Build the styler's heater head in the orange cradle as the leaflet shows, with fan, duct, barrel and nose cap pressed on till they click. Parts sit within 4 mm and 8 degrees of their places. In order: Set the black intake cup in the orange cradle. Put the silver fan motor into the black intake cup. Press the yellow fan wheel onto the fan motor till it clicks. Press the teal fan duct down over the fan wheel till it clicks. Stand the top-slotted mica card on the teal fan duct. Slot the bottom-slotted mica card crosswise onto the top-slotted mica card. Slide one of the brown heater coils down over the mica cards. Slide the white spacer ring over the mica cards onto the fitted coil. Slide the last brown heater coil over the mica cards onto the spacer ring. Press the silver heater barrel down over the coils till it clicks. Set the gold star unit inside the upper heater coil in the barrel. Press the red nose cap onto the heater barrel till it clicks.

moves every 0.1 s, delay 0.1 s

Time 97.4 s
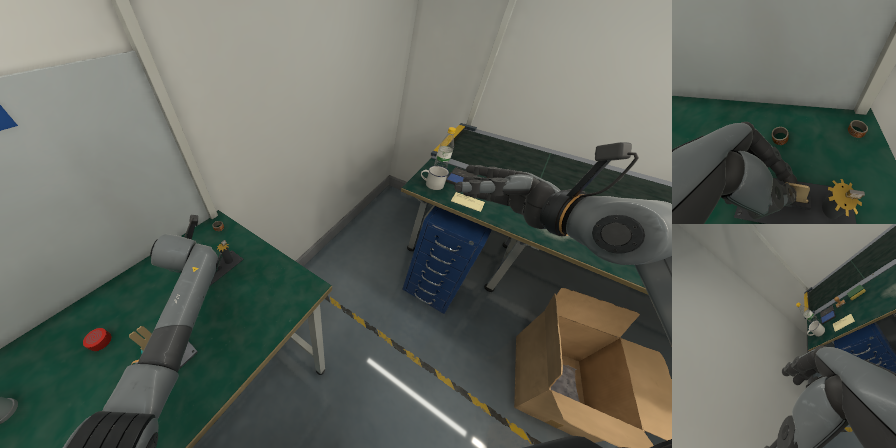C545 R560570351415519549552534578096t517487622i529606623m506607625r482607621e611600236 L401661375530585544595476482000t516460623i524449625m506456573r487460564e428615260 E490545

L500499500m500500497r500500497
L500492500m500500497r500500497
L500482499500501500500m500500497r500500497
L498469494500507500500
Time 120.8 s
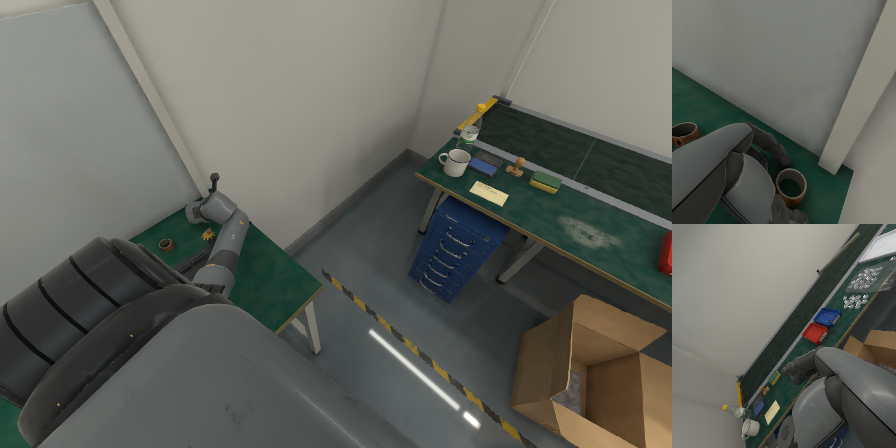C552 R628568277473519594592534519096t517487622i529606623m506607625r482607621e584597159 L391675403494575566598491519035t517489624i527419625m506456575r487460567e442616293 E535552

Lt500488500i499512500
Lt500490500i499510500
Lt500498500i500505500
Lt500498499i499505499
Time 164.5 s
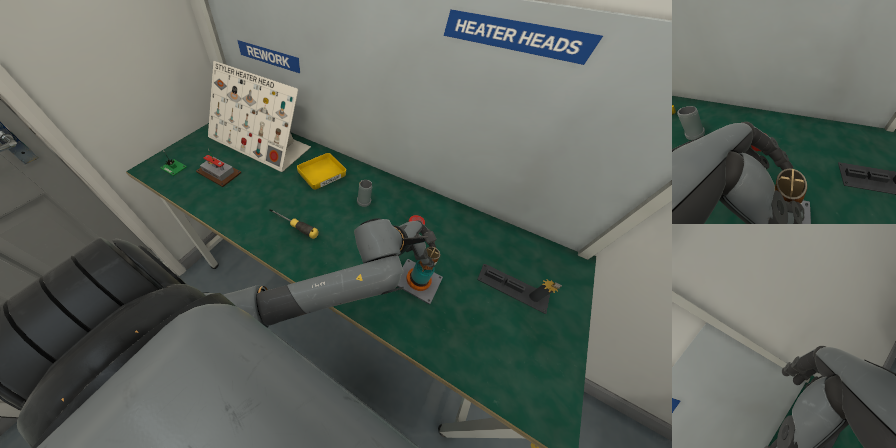C552 R628568277473519594592534519096t517487622i529606623m506607625r482607621e584597159 L557643339562576481483489402022t517480624i526430625m506455563r486457556e441618288 E535552

Lt500505500i500494500m500501502r500501502
Lt500505500i501493500m500501505r500501505
Lm500500506r500503507
Lm500500506r500502506
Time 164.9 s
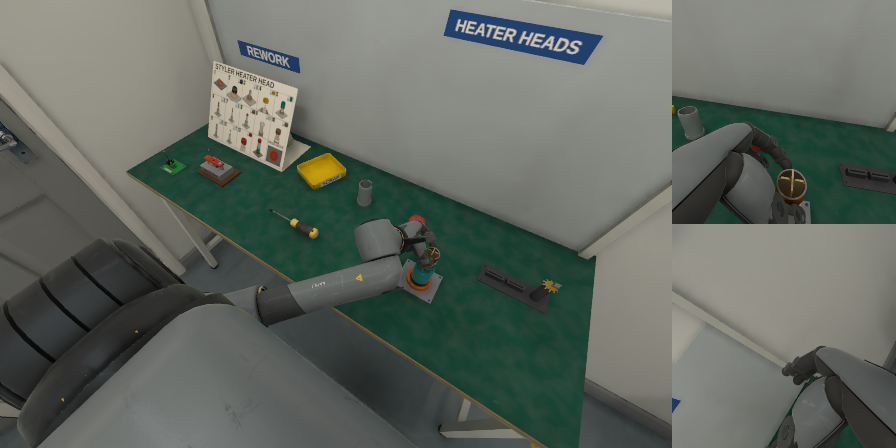C552 R628568277473519594592534519096t517487622i529606623m506607625r482607621e584597159 L557643339562576481483489402029t517485624i526423625m506456566r487458560e441618288 E535552

Lm500500506r500501505
Lm500501505
L499499500r500500502
L497492501m500500502
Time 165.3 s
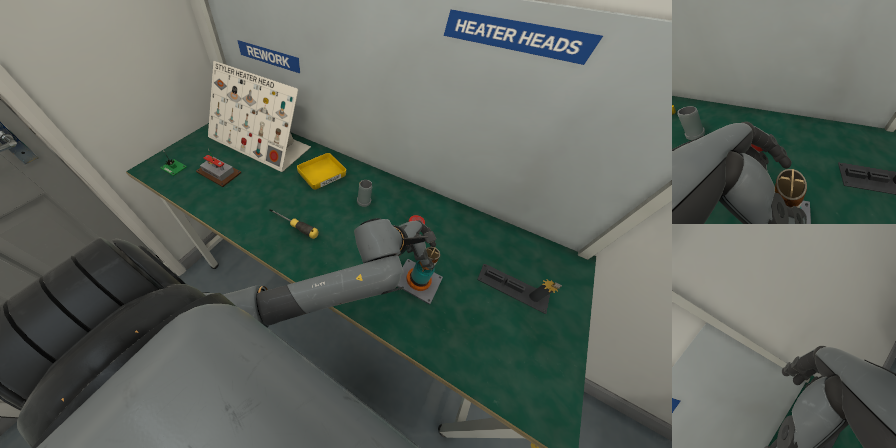C552 R628568277473519594592534519096t517487622i529606623m506607625r482607621e584597159 L557643339562576481483489402030t517486624i526422625m506456573r487460566e441618288 E535552

L494484502t500499500
L492479502
L492481502
L495488502
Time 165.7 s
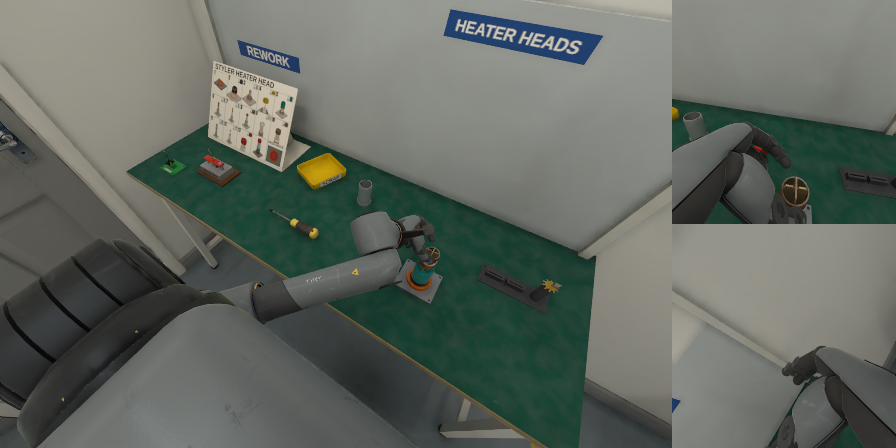C552 R628568277473519594592534519096t517487622i529606623m506607625r482607621e584597159 L555636340562576481483489402030t517486624i526422625m506456575r487460566e439617290 E535552

hold
hold
hold
Lt500501500i500498500m500500501
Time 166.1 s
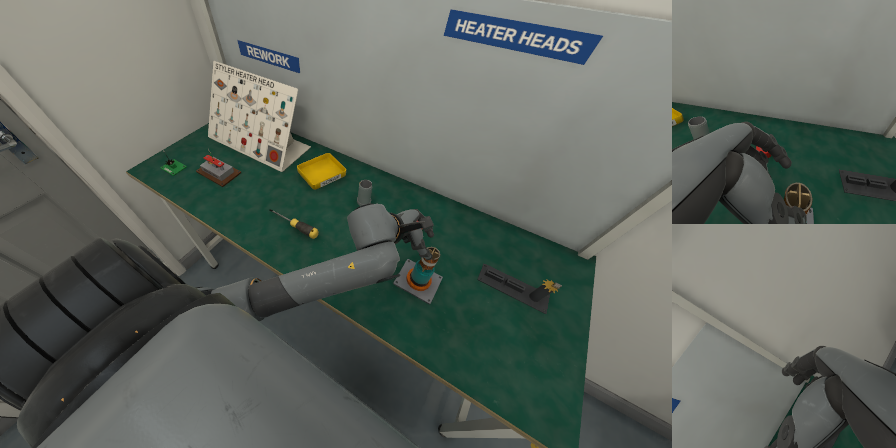C552 R628568277473519594592534519096t517487622i529606623m506607625r482607621e584597159 L554634341562576481483489402030t517485624i526422625m506456575r487460566e439617290 E535552

Lt500507500i501492501m500499511
Lt500516501i502483501m500487533
Lt500523499i502477499m500456546
Lt500521497m500442536
Li501489497m500456517
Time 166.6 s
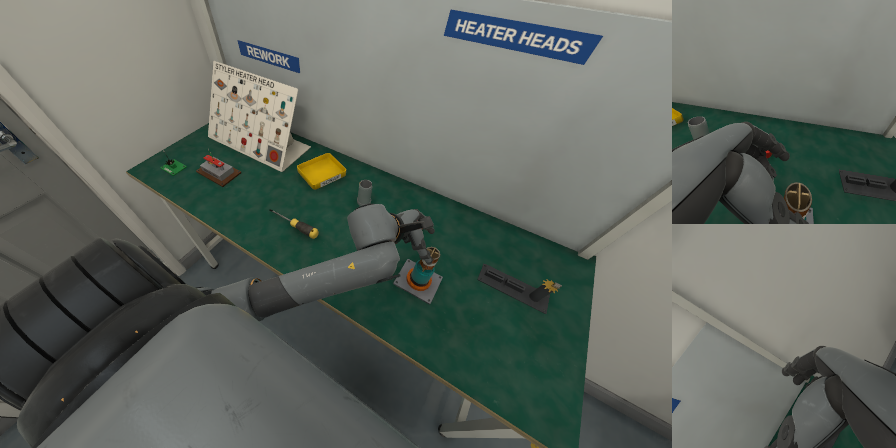C552 R628568277473519594592534519096t517487622i529606623m506607625r482607621e584597159 L554634341562576481483489402072t517504624i528401626m506431618r487460566e439617290 E535552

Lm500474502
Lt500502500
Lm500494499
hold
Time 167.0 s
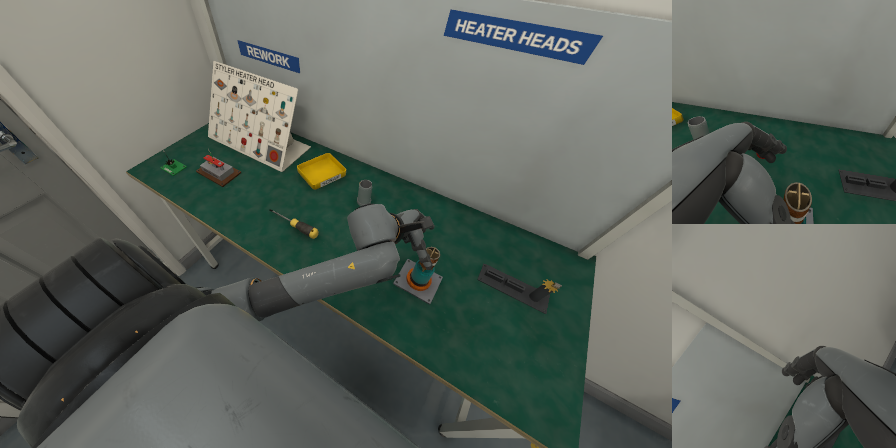C552 R628568277473519594592534519096t517487622i529606623m506607625r482607621e584597159 L554634341562576481483489402096t517513622i529397624m506394625r487460566e439617290 E535552

L497500507500498500500t500487502i500504500m500505500e497498503
L490500519501495500500t500482502i499510500m500511500e496498504
L483500533501491499500i499510500m500512500e496498503
L477501544502488499500t500496500i499507499m500511500e497498502
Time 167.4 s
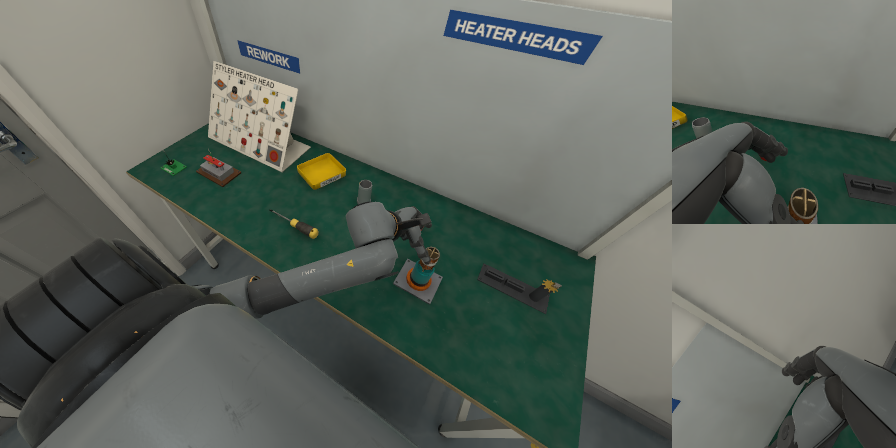C552 R628568277473519594592534519096t517487622i529606623m506607625r482607621e584597160 L551634346563576485488490401080t517499624i528405626m506401625r487460566e438616292 E535552

L475500550503486500500t500499500i500499499m500501500e498498504
L474500551503486500500t500487500i500503500m500506500r500500499
L474500551503486500500t500498500i500501500m500502500r500500501
L474500551503486499500i500504500m500505500
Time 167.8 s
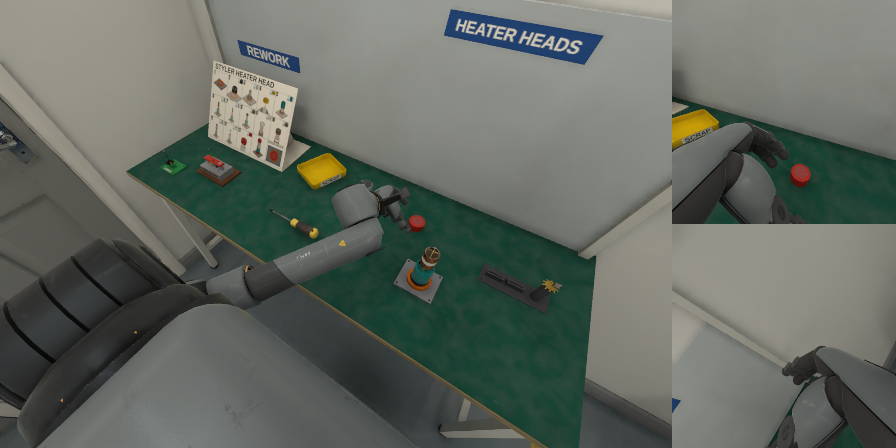C552 R628568277473519594592534519096t517487622i529606623m506607625r482607621e584597159 L540634368565576500507494400066t517491624i528409625m506408625r487460566e438615294 E535552

L475502550503486499500r500500501e506498508
L475507548503486500500e508498508
L474516544503487500500e508500506
L475525539502489500500e508501503
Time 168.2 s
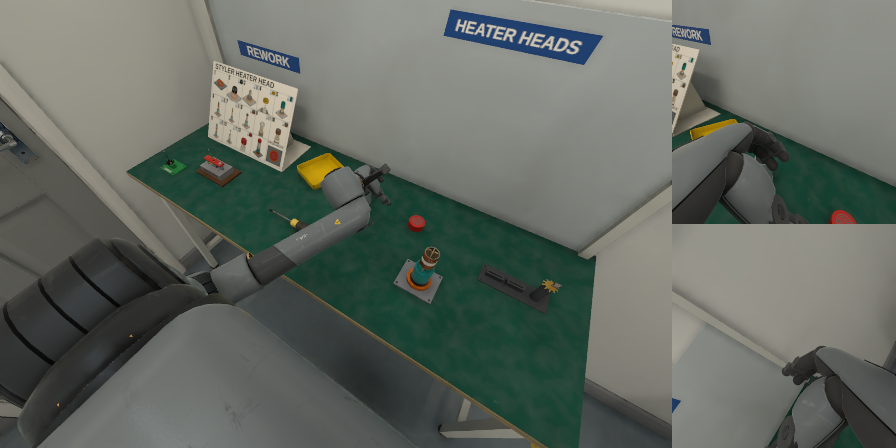C552 R628568277473519594592534519096t517487622i529606623m506607625r482607621e584597159 L529636390564575516527498404067t517495624i527412625m506412625r487460567e441615297 E535552

L475534535502490500500e509502501
L475540532502491500500e511502501
L478538527502492501500e513503501
L483529521502493501500e512502502
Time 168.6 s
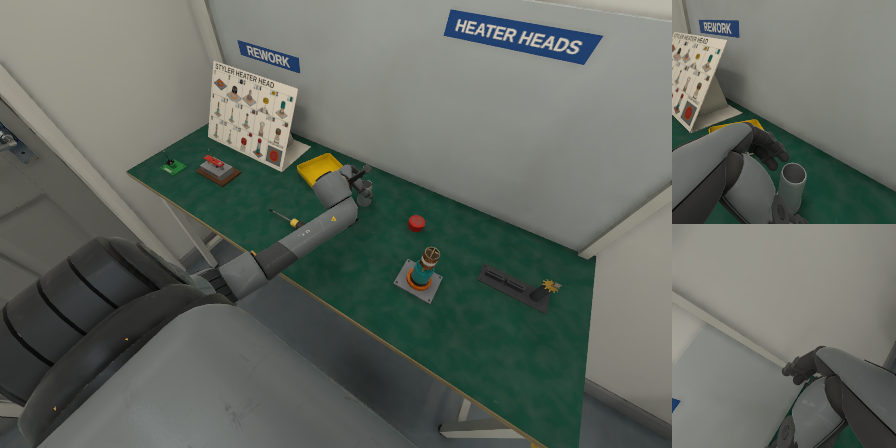C552 R628568277473519594592534519096t517487622i529606623m506607625r482607621e584597159 L518651405561575527541500409067t517495624i527412625m506412625r487460567e445615298 E535552

L490519512501496500500
L496507505
hold
hold
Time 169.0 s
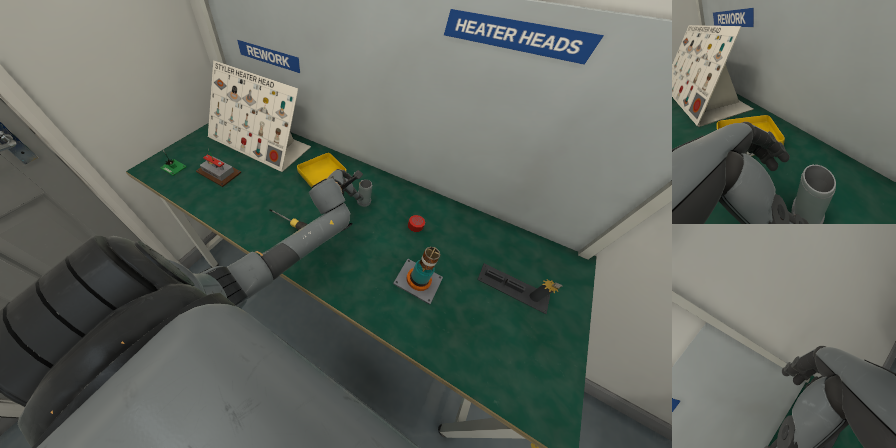C552 R628568277473519594592534519096t517487622i529606623m506607625r482607621e584597159 L514657410559575530545501411067t517495624i527412625m506412625r487460567e447615299 E535552

hold
L512510506
L523520511
L524521511
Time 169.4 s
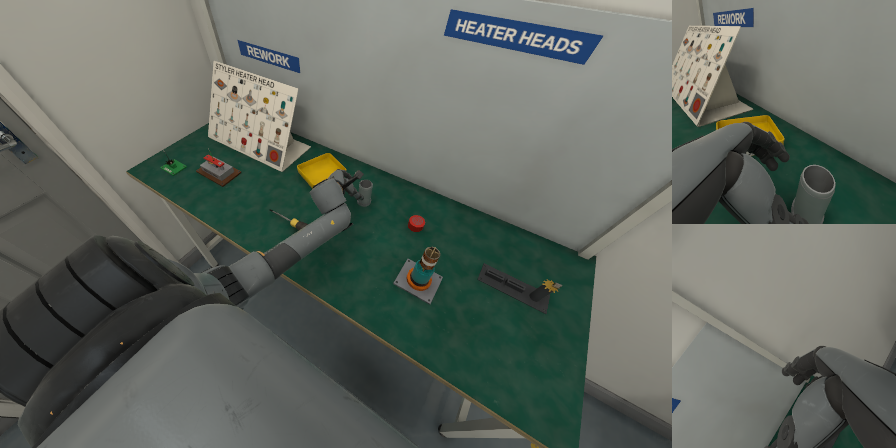C552 R628568277473519594592533519096t517487622i529606623m506607625r482607621e584597160 L518660412559575530545501411067t517495624i527412625m506412625r487460567e453615301 E535552

L516518508500499500500
L508513504
L504508501
L502504500
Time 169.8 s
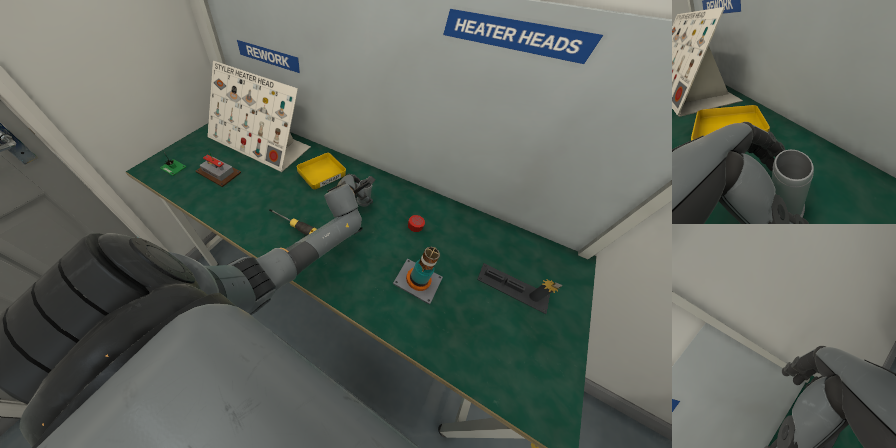C552 R628568277473519594592534519096t517487622i529606623m506607625r482607621e584597159 L523667415559575531545501411067t517495624i527412625m506412625r487460567e460614303 E535552

hold
hold
hold
hold
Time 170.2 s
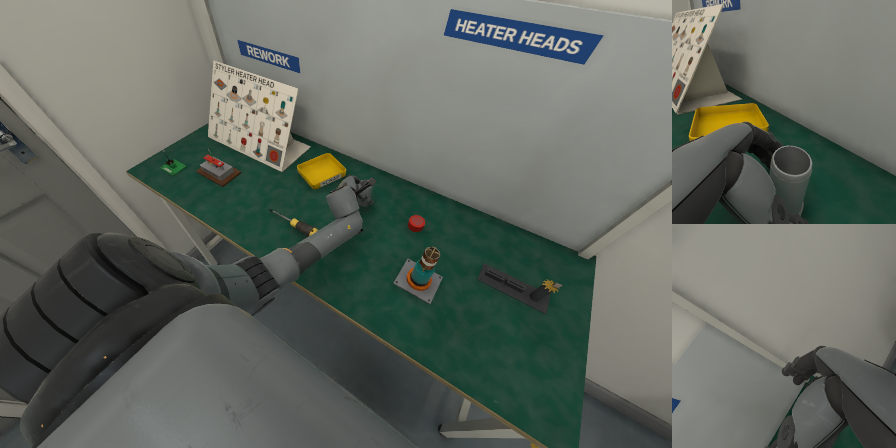C552 R628568277473519594592534519096t517487622i529606623m506607625r482607621e584597159 L524668415559575531545501411067t517495624i527412625m506412625r487460567e461614303 E535552

hold
L499499500
hold
L499500500
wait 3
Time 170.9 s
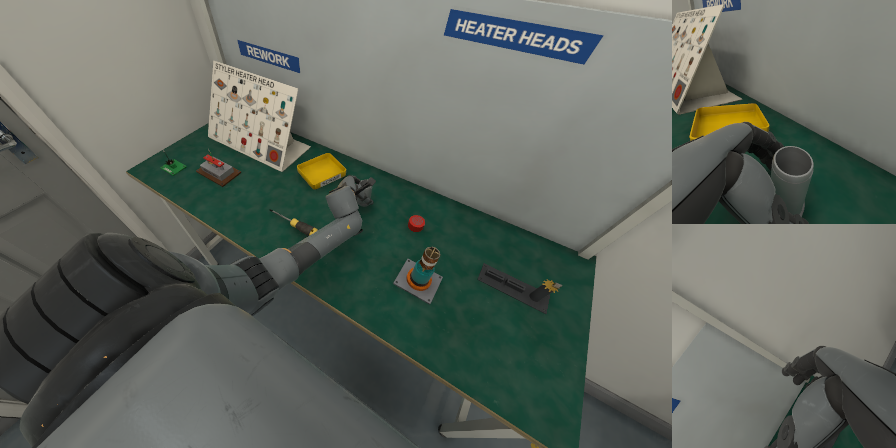C552 R628568277473519594592534519096t517487622i529606623m506607625r482607621e584597159 L523668415559575531545501411067t517495624i527412625m506412625r487460567e461614303 E535552

Lt500495500i500505500m500506500
Lt500490500i499510500m500511500
Lt500489500i499511500m500512500
Lt500490500i499511500m500512500
Lt500490500i499511500m500511500
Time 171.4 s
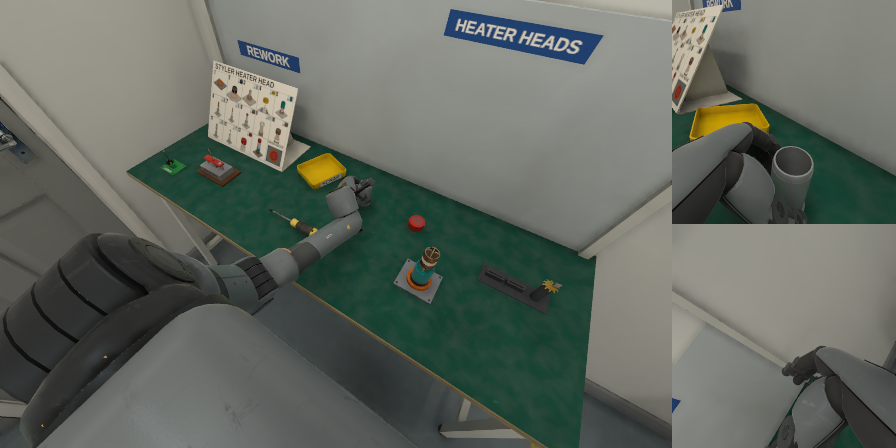C552 R628568277473519594592534519096t517487622i529606623m506607625r482607621e584597159 L523668415559575531545501411044t517484624i526424625m506424625r487460567e461614303 E535552

Lt500491500i499506500m500506500
Lt501495499i500503499m500503498r500500499
L500500500t502479495i499509497m500509496r500500497
Lt503466489i499517495m500516493
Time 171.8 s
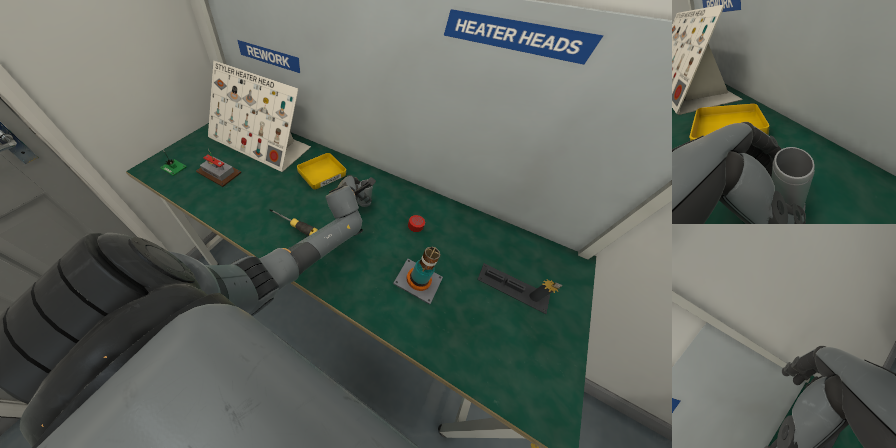C552 R628568277473519594592534519096t517487622i529606623m506607625r482607621e584597159 L523668415559575531545501411039t517483624i526427625m506428624r487460566e461614303 E535552

Lt504463487i499518495m500517493r500500497
Lt504462487i498521495m500520493r500500497
Lr500500497
Li498522494r500500497
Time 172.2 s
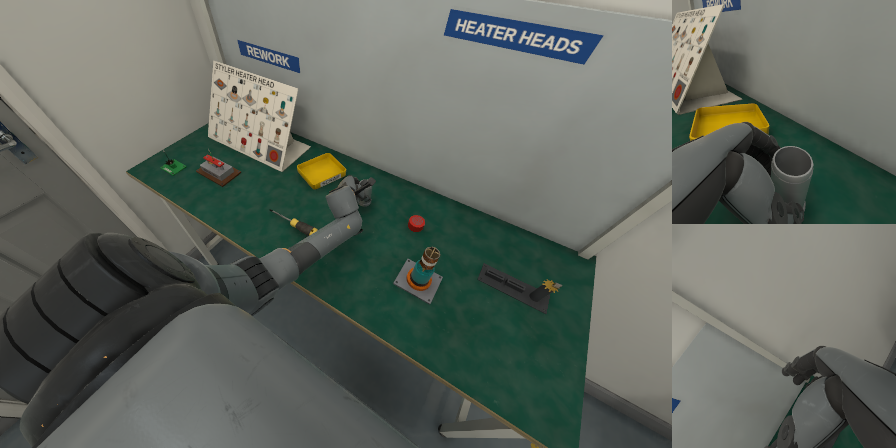C552 R628568277473519594592534519096t517487622i529606623m506607625r482607621e584597159 L523668415559575531545501411037t516481623i526427625m506428624r487460562e461614303 E535552

Lr500500497
Lt504463487i498520494m500519493
L500494499t504465489i498519495m500518494r500499497
L500484497
L503476488500505500500t505466489m500517494
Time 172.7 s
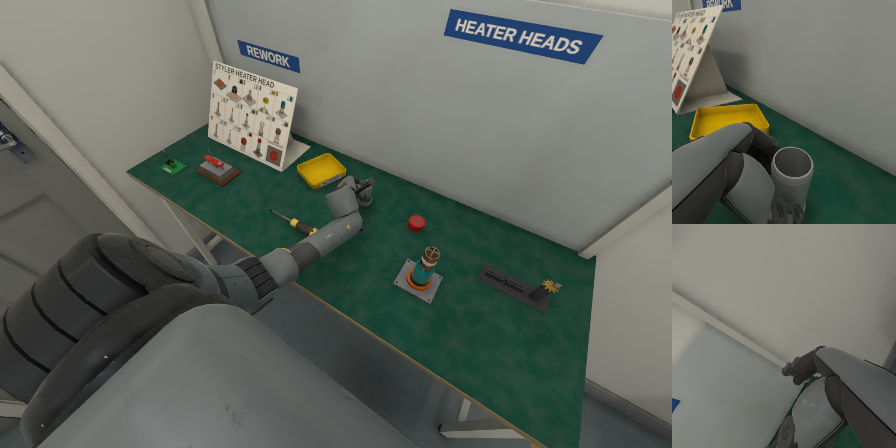C552 R628568277473519594592534519096t517487622i529606623m506607625r482607621e584597159 L523666414559575531545501411037t516481624i526427625m506428625r487459558e459614303 E535552

L508473473500514500500t504467490i499518496r500499499e466501493
L511472461501520500500t504468490e457498494
L514472455500522500500m500516494r500498499e456494496
L515473453500522500500t504469491i499517496e458489500
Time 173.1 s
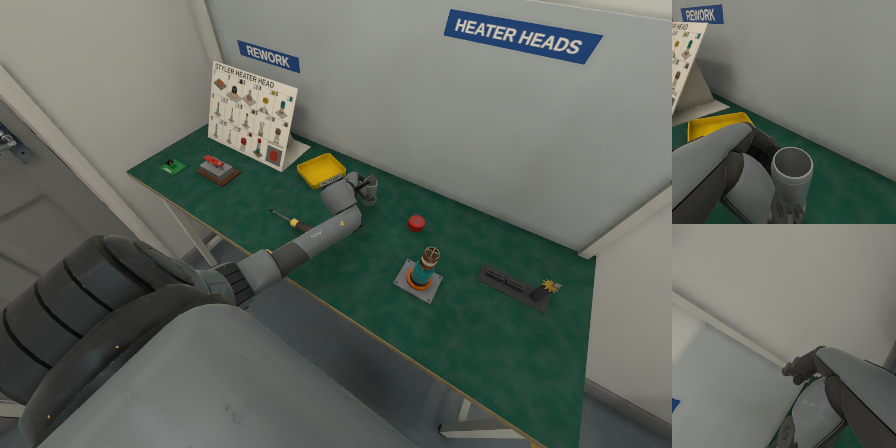C552 R628568277473519594592534519096t517487622i529606623m506607625r482607621e584597159 L527655402564575519526502403037t516481624i526427625m506428625r487458557e443614300 E535552

L515474453500522500500m500515495e460485505
L515474453500522500500t504470492i499516496e464481509
L515473453499522500500t504471492
L514473454499522500500
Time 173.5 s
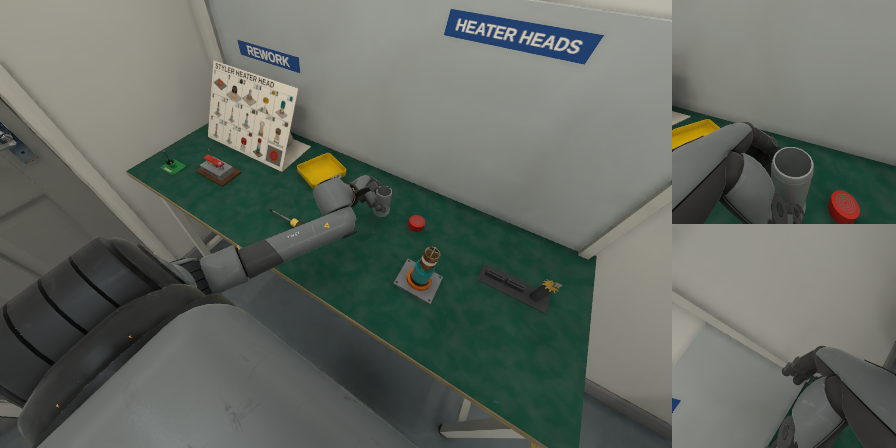C552 R628568277473519594592534519096t517487622i529606623m506607625r482607621e584597159 L534643381566575498495502400037t516482624i526427625m506428625r486457556e428607302 E535552

L514473454500523500500
L515473454500523500500
L516473454500522500500t504469491i499517496
L514475460499519500500
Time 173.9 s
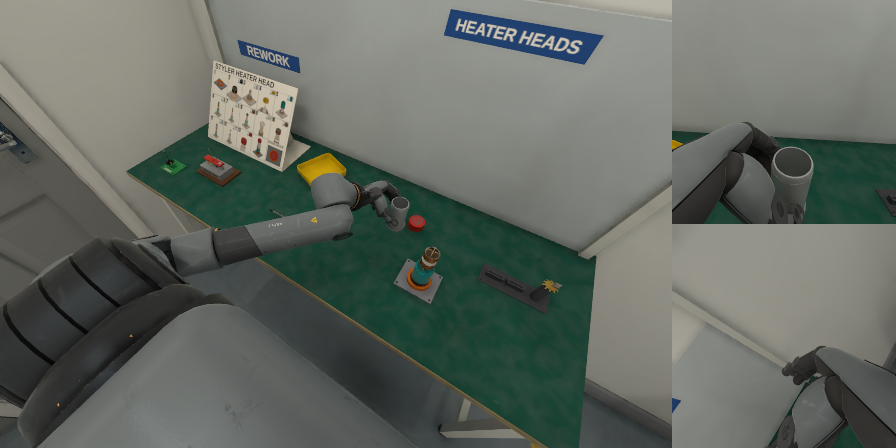C552 R628568277473519594592534519096t517487622i529606623m506607625r482607621e584597159 L541632360562575477463502407037t516481624i526427625m506428625r486457556e420596309 E535552

L510481469499516500500
L506487481500510499500
L503494493500504499500
L501498499
